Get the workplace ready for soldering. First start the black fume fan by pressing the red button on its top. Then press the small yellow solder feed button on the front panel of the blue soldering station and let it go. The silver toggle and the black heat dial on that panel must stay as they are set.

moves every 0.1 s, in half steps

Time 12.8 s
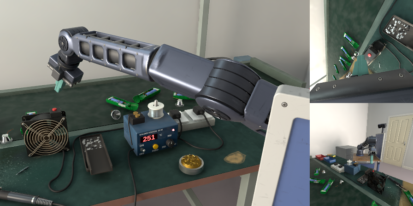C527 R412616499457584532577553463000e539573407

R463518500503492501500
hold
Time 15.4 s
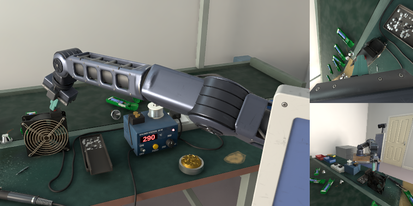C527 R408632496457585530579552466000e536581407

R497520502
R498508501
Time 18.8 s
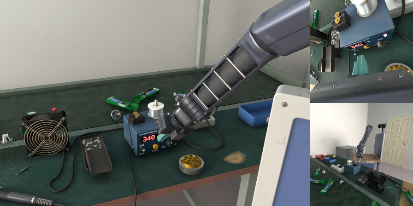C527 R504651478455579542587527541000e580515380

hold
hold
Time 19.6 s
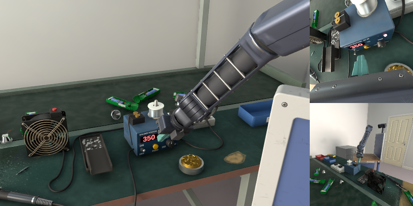C527 R504651478455579542587527541000e580515380

hold
hold
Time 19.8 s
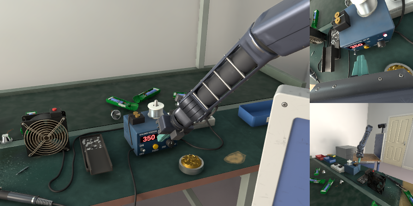C527 R504651478455579542587527541000e580515380

hold
hold
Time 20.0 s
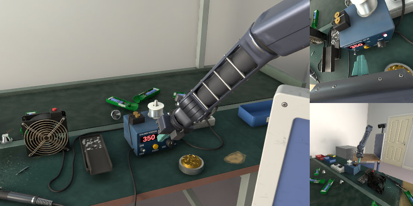C527 R504651478455579542587527541000e580515380

hold
hold
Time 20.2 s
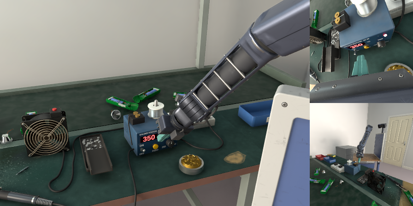C527 R504651478455579542587527541000e580515380

hold
hold
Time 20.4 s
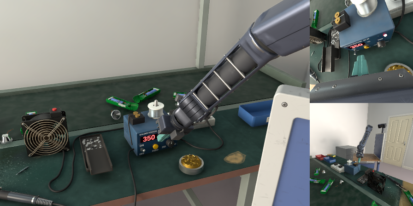C527 R504651478455579542587527541000e580515380

hold
hold
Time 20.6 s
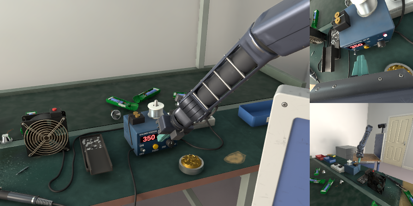C527 R504651478455579542587527541000e580515380

hold
hold
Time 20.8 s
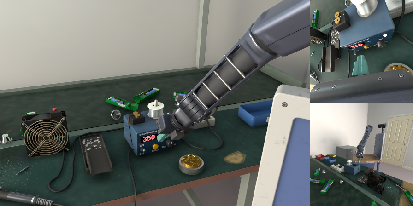C527 R504651478455579542587527541000e580515380

hold
hold
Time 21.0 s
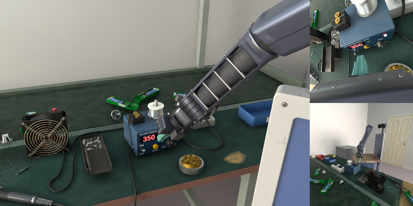C527 R504651478455579542587527541000e580515380

hold
hold
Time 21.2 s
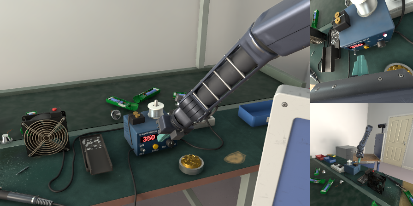C527 R504651478455579542587527541000e580515380

hold
hold
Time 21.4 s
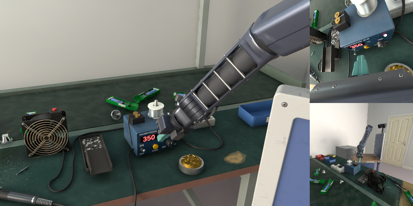C527 R504651478455579542587527541000e580515380

hold
hold
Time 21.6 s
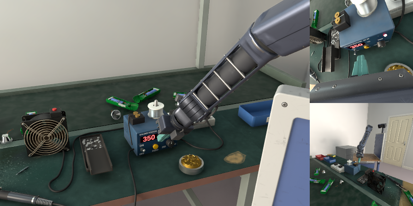C527 R504651478455579542587527541000e580515380

hold
hold
